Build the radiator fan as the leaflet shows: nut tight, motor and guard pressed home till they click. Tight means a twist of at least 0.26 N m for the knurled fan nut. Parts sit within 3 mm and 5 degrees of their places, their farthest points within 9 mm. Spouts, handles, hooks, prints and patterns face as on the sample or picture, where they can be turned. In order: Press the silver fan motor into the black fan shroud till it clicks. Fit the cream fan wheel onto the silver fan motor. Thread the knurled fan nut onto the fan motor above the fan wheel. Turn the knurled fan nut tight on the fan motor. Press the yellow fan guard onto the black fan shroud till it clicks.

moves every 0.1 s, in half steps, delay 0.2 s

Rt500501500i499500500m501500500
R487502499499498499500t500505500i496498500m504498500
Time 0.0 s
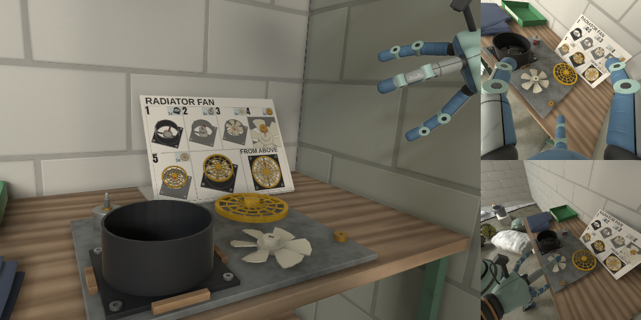C513 R561499388423544546554508584142t500418647i571541647m429541647e560416316

R467504500498496496500
R442508500500492492500t500504500i496498500m504498500
R419514501498490487500t500503500i497498500m503498500
R404516500497488486500t500503500i497498500m503498500
R397516499495486485500i500499500m500499500
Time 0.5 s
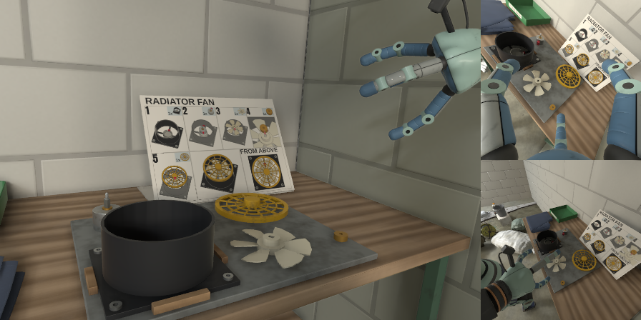C513 R550501388423549542550506586135t500424647i565538647m435538647e554414313

R395516500497486483500t500508502i488493503m512493503
R395516500498486484500t500501500i499500500m501500500
R395516500498486484500t500510502i485492502m515492502
R395518500498486484500t500498499i503502499m497502499
R395518500497486486500t500508501i490494501m510494501
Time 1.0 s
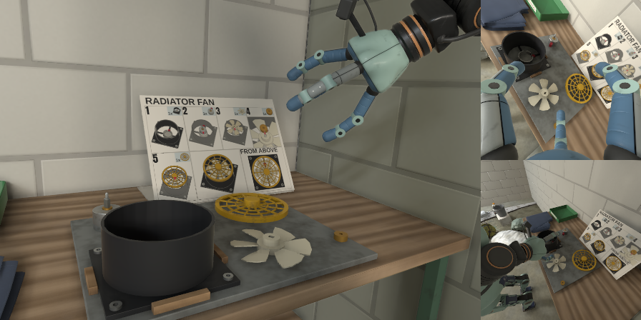C513 R522506388427561530540502592120t500430648i558534648m442534648e545412306

R395516500495486485500t500494499i509505498m491505498
R401514500497488486500t500495499i507504498m493504498
R409514500498488487500
R422512501498490490500
R438510502498492490500
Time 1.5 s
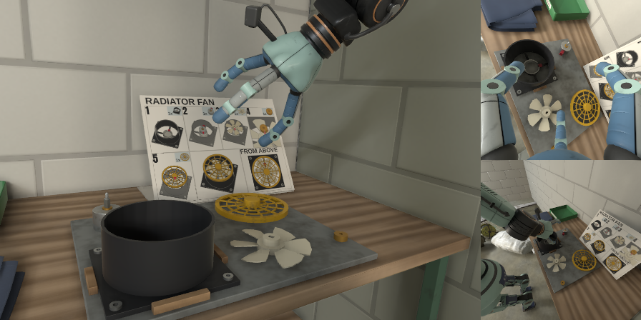C513 R495510387433571520528500596127t500428647i562536647m438536647e541413307

R455508501498494493500
R466506501498496496500
R480504501
R493500499500498500500
hold
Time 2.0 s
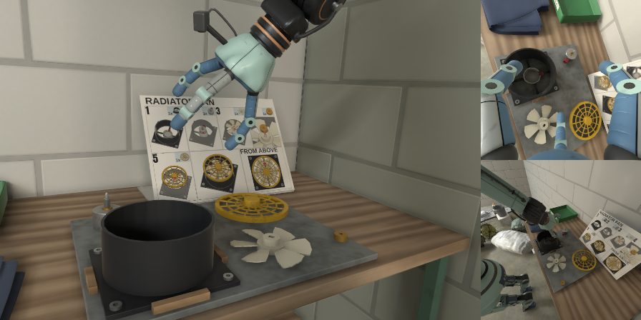C513 R483513388436575515523500597129t500427647i563536647m437536647e538414310

R500500500
hold
hold
R487508507500498494500t500508500i495497500m505497500
R472518515498496487500t500513500i490494500m510494500
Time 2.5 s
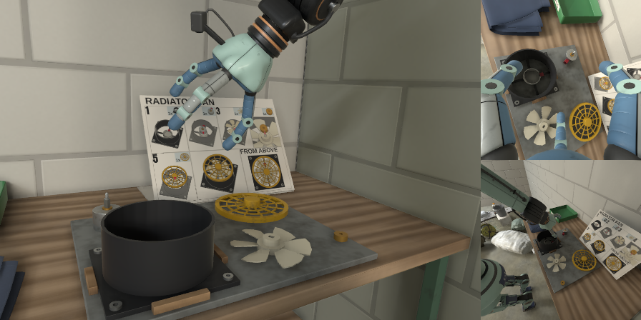C513 R483512387436575515523500597129t500427647i563536647m437536647e538414310

R453528524497492480500
R436536530495490476500t500507500i491494500m509494500
R425542536495488470500t500504500i490494500m510494500
R420544538496486469500t500503500i490494500m510494500
R419546539498486468500t500505500i490495500m510495500
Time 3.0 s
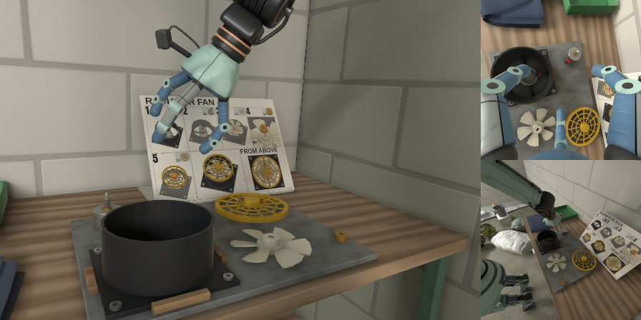C513 R469521394451587507515500599101t500440647i550529647m450529647e530420323

R420548538498488468500t500507500i496498500m504498500
R423550538499488469500t500508500i496498500m504498500
R425552536499488469500t500509500i497498500m503498500
R429554535501488470500t500499499i496498499m504498499
R436554530502488472500t500511498i481489496m519489496
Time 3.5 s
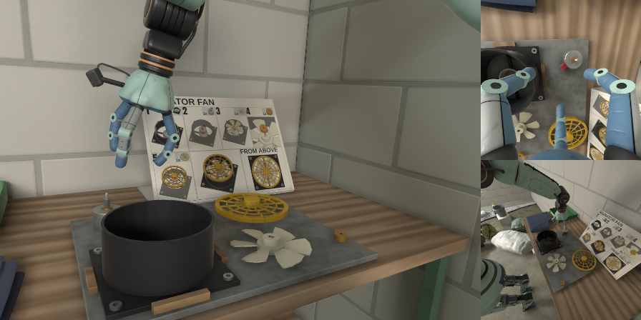C513 R449534404479598500503501600081t500450647i541524647m459524647e509440340

R451552523502490477500t500505499i494497499m506497499
R465546517502492483500t500518497i484490496m516490496
R480534509502494489500t500498501i509505502m491505502
R490524505503498494500
R496512502501500499500
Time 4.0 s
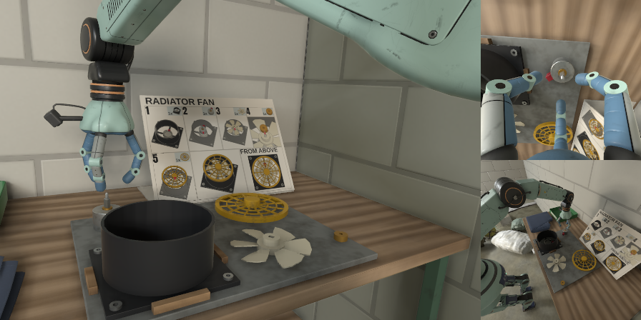C513 R438547410499600500494500600051t500463645i527516644m473516644e494463348

hold
hold
hold
R500516500t500505500i496498500m504498500
R500536500t500509499i489494498m511494498
R500550500t500504500i497498500m503498500
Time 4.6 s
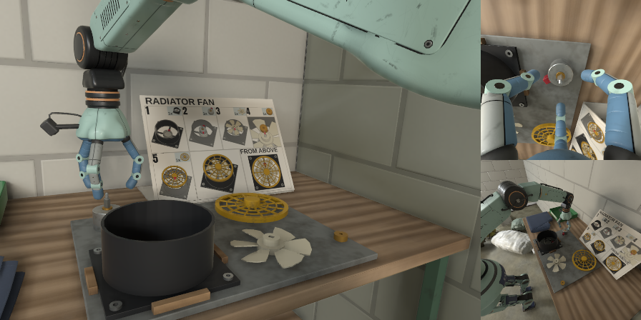C513 R437549410500600500494500600073t500455647i539522647m461522647e493464348

R500552500t500511498i486492497m514492497
R500542500t500498501i503502501m497502501
R500528500t500498500
R500514497t500494501i507504501m493504501
R500504500t500498500
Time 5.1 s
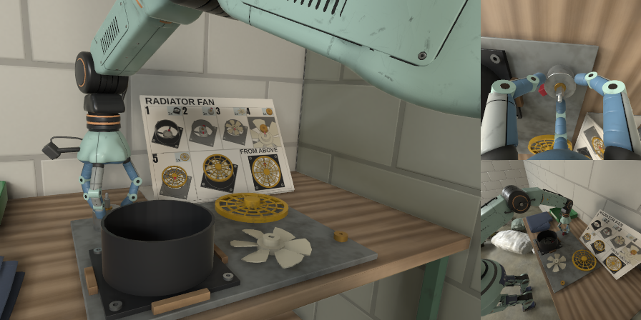C513 R437561410500600500494500600055t500463646i530517646m470517646e492470350

Rm499501500
R500500500t500505500i496497500m504497500
Ri496497500m504497500
Rt500505500i496497500m504497500
Rt500505500i495498500m505498500
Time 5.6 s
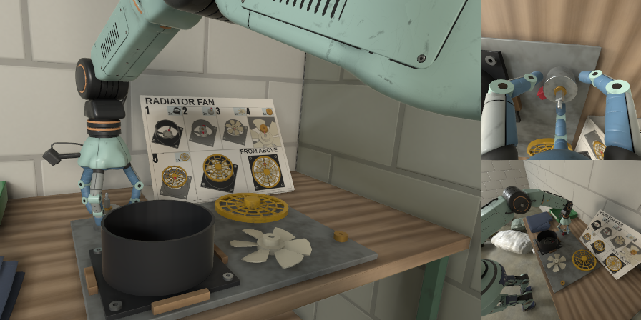C513 R437562410500600500494500600061t500462647i534519647m466519647e492470350

Rt500505500i495498500m505498500
Rt500501500i495498500m505498500
Rt500501500i499500500m501499500
Rt500513496i485491494m515491494
Rt500526490i471483485m529483485
Rt500534484i462478475m539478475
hold
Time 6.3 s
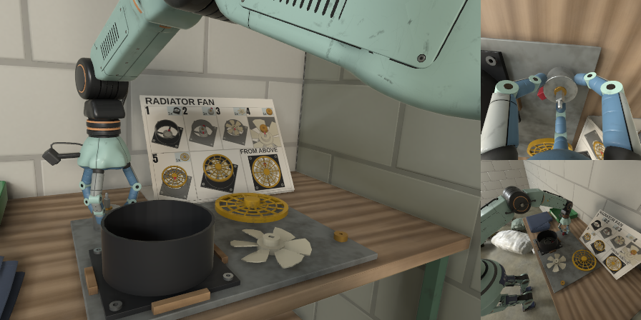C513 R437562410500600500494500600048t500468647i527516646m472516646e492470350

hold
R500486500500494500500m537477476
R501472499500490500500t500531485
R503462497500480500500
R505460494500470500500
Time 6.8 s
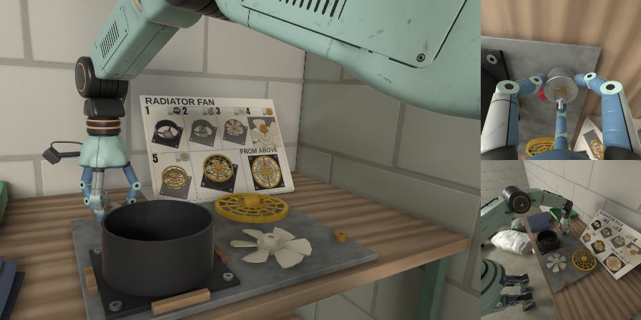C513 R437559410500600500490500600047t500469646i527516646m473517646e492468349

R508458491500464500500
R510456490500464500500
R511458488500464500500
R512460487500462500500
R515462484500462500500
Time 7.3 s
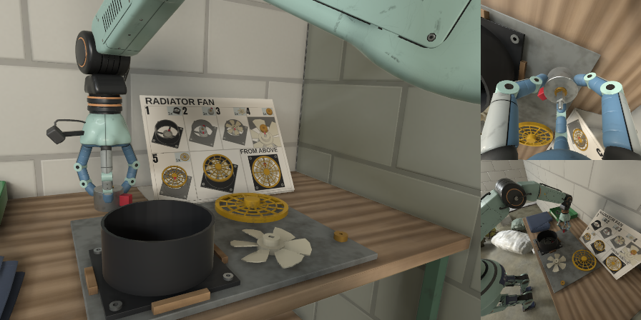C513 R439549408500600501460499592047t500469646i527516646m473517646e495460346

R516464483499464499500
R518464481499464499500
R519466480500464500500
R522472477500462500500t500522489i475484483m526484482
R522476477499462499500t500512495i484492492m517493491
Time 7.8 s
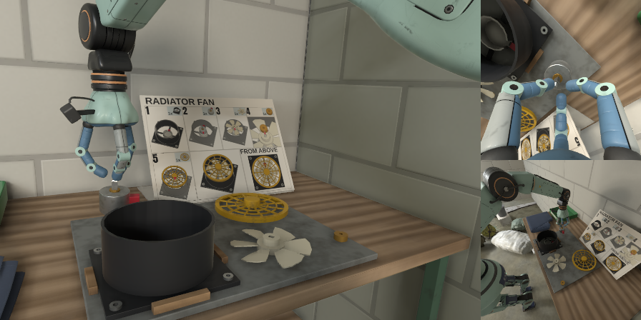C513 R444539403500600501431499572000t500491637i505502634m495501635e499449342

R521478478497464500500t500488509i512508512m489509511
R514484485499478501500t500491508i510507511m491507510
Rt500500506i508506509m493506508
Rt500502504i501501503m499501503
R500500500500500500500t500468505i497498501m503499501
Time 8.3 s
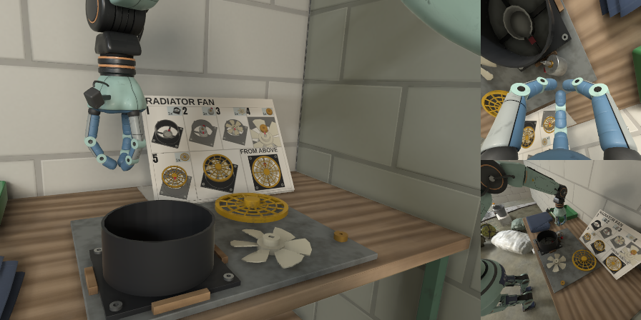C513 R448535398499600500415499553015t500484646i514508646m487507646e503442338

R500500500t500457499i495497500m504498500
R499504501500498500500t500488499i504503500m496503500
R494514503500494500500t500508496i516509500m484509500
R489526503500488500500t500504498i526515500m474515500
R486536503500484500500t500492498i524514500m476514500
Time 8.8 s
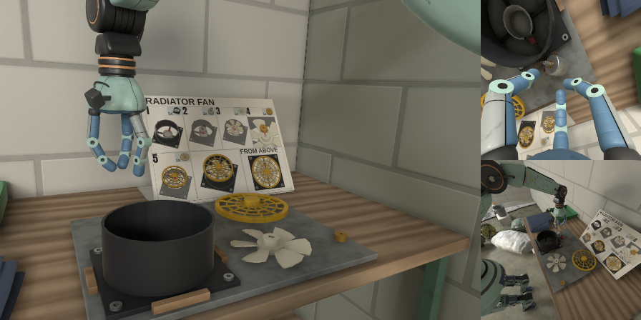C513 R448536398499600500414499551032t500463649i515509647m485509646e503443339

R487540505500482500500
R487540505499482499500
R487536505500484500500
R489528503500488500500
R493518502500492500500
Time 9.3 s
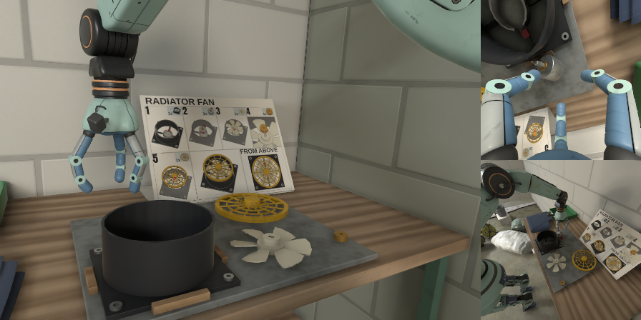C513 R444546400500600500407500537074t500455647i539522647m461523647e499450342

hold
hold
hold
hold
R501508501
R504516501
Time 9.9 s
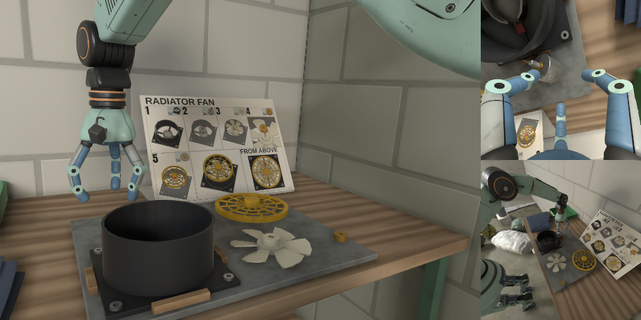C513 R443548400500600500406500534074t500455647i539523647m461523647e498451342

R503520500
R503520500
R500518500
R499512501
R494506503
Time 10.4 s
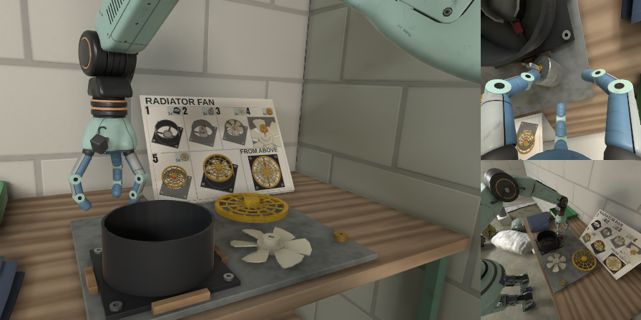C513 R444553400500600500406500534074t500455647i539523647m461523647e497453343

R490504507
R488502510
R485502510
R485500510
R483500512
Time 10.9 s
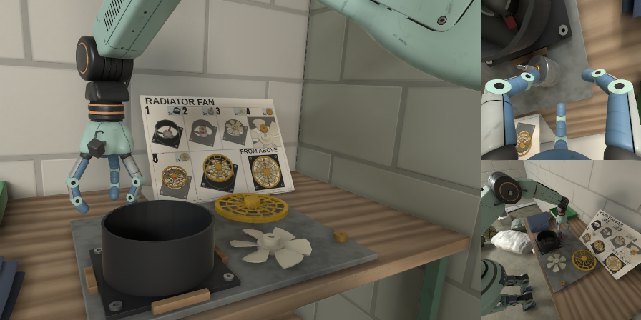C513 R441554402500600500406500534074t500455647i539523647m461523647e495457345

R483502512
R482504513
R482504513t500499500
R482502513
R482502513
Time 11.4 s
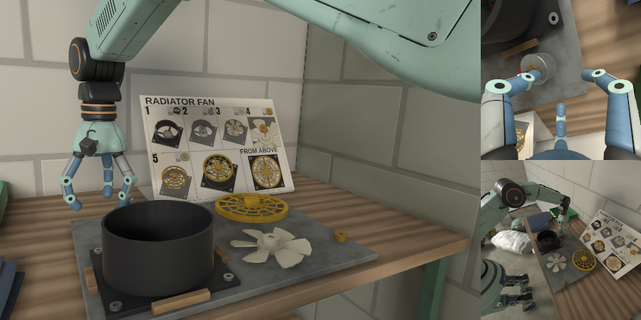C513 R436554405500600500406500534074t500456647i539523647m461523647e492463347

R483500512t500498500
R485496510t500499500
R486490509
R492482506
R497476503
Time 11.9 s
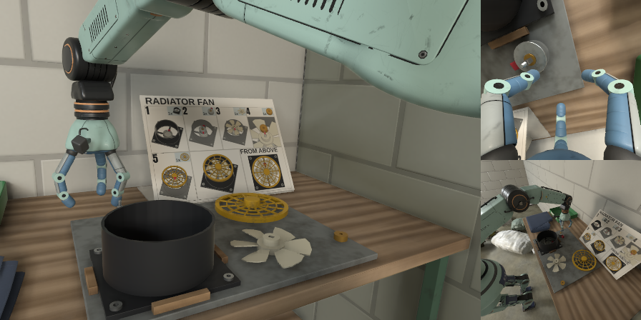C513 R432553408500600500406500534075t500454646i539523647m461523647e490469348

R503476497
R511480491
R525488488
R536496485
R542500482
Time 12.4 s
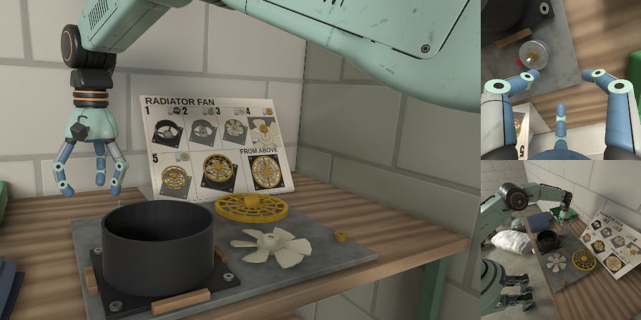C513 R434548407500600500406500534075t500454646i539523647m461523647e492464347

R542502482
R538500486
R529500489
R520500494
R513500495
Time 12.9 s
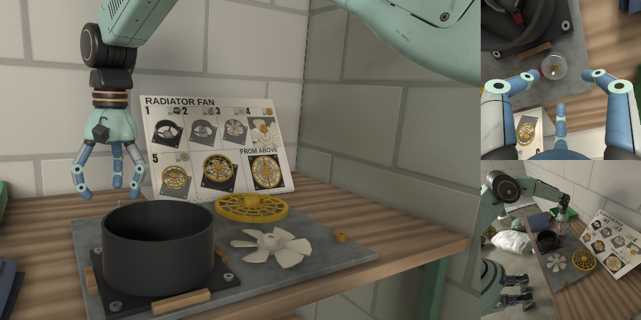C513 R444549403499600500406499534075t500454646i539523647m461523647e498453344

hold
hold
hold
R501510496501494499500t500505500i496498500m504497500
R503522491501486499500
R505534489500478500500t500501500i499500500m500499500
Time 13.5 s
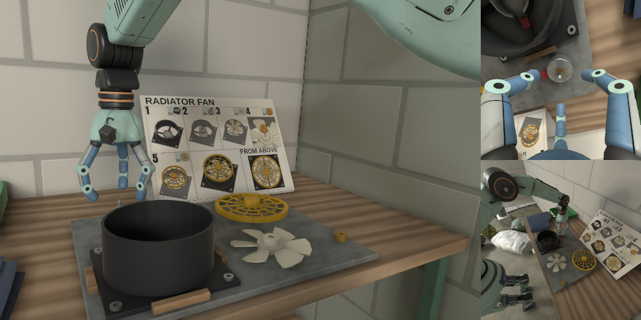C513 R446549403500600500406500534074t500454647i539523647m461523647e499452343

R505542489500474500500t500508499i490494498m510494498
R504542493500476500500t500501500i499499500m501500500
R501538496500478500500t500508499i490494498m510495498
R501526499500484500500t500498501i503502501m497502501
R500516500500490500500i503502500
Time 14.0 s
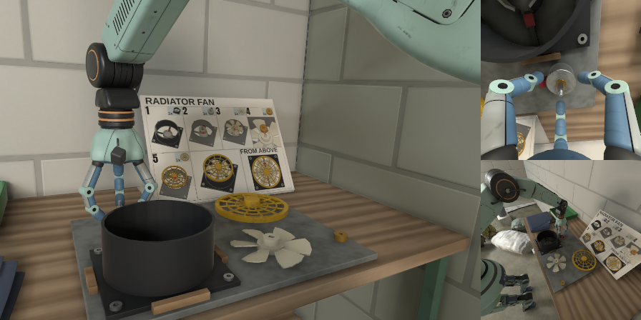C513 R447559400500600500401500514059t500461646i532519646m468518646e497454344

R500510500m495503501
R500504500500498500500t500498500
hold
Rt500506499i496498500m504498500
Rt500506500
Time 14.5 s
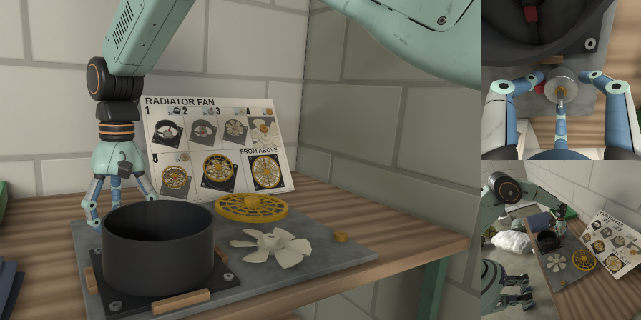C513 R447562400500600501400500507064t500460647i535520646m465520647e497455345

hold
Rt500505500i496497500m504497500
Rt500505500i496497500m504497500
Rt500505500m504497500
Rt500501500i499500500m501500500
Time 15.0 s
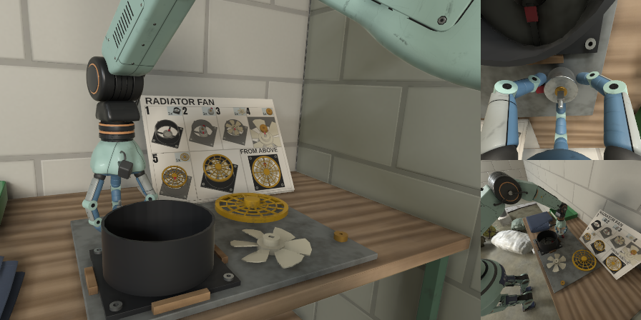C513 R447562400500600501400500507053t500467647i530517646m470518647e497455345

Rt500513495i485492494m516491494
Rt500525489i471483485m530483484
Rt500533484i462478476m539477475
hold
hold
R500482500500496500500
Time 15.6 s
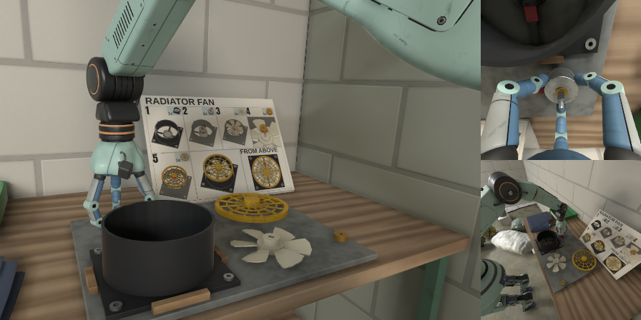C513 R447562400500600501400500507047t500470646i527516646m472517646e497455345

R500466500500490500500m537477476
R501450499500480500500
R503438497500470500500
R503432497500466500500
R504434496499464501500
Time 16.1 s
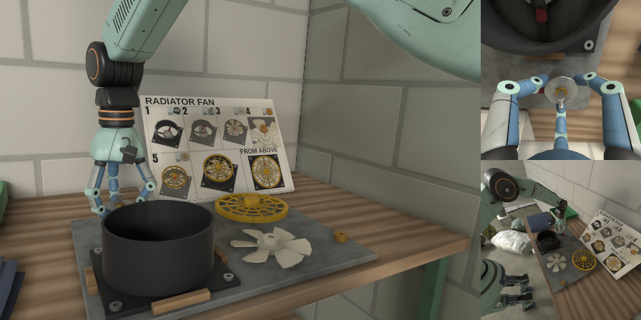C513 R447552400500600501400500492047t500470646i527516646m472517646e499450343

R507436493499464501500
R511436488500464500500
R514436485500464500500
R518438481499464499500
R525448474499464499500
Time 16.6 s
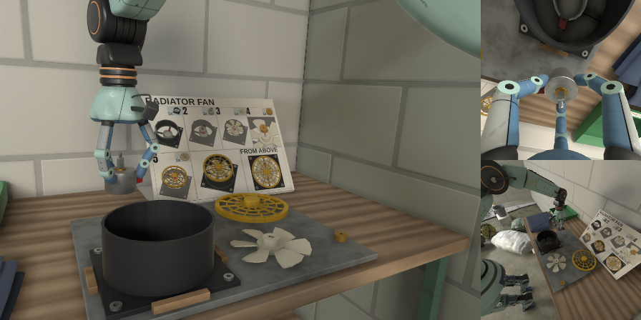C513 R449535397500600501409500459047t500470646i527516646m472517646e504441337

R532458467500464500500
R537474461500464500500
R541492456500464500500
R541512456500464500500
R538526459499464499500
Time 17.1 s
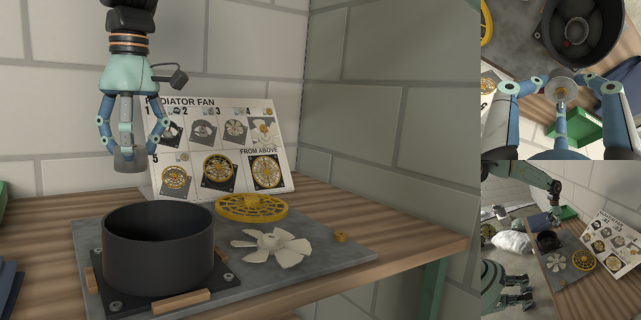C513 R458527388500600501427500431047t500470646i527516646m472517646e512430329

R534536464499464499500
R532542467500464500500
R529548469500464500500
R523550472499464499500
R519552477499464499500
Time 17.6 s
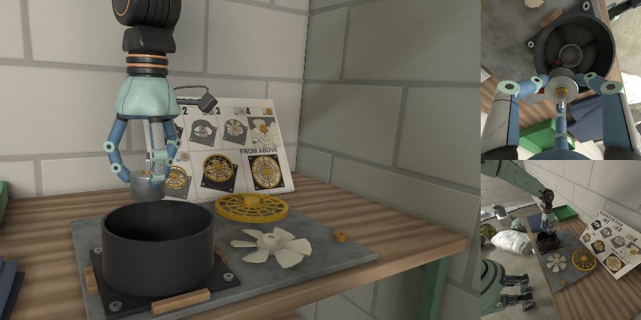C513 R467538378500600501455501411047t500470646i527516646m472517646e516426325

R516550483499466501500
R512546487499472501500
R508538491500478500500
R504528496500484500500
R503520497500492500500
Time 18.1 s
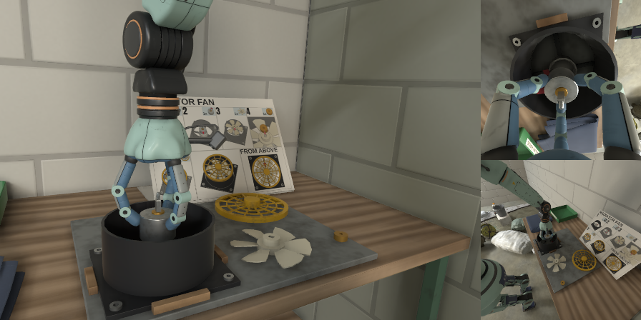C513 R471551374500600500482500402047t500470646i527516646m472517646e514429328

R501510499500496500500
hold
hold
hold
R500500500501502501500
R500504500501504501500
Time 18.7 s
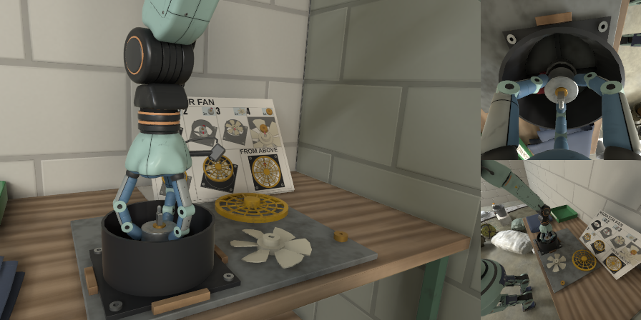C513 R471554373500600500487500401047t500470646i527516646m472517646e513430329

R503506500
R503508500
R500508500
R500510500
R500510500
